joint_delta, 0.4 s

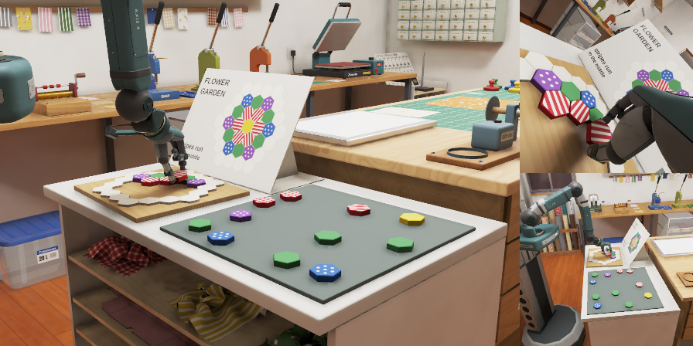R joints -40 60 115 -44 -8, 459 348 53, 21 6 -98, 67 72 19, 24, tips 15 19 125, 15 72 126, 6 44 65. Torso joints 748. Base. Camera 137 -961 399, 36 90 -25, 92 -38 -1

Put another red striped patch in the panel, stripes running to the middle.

R496505495502509485t501509499i501492499m500500500 B500500500
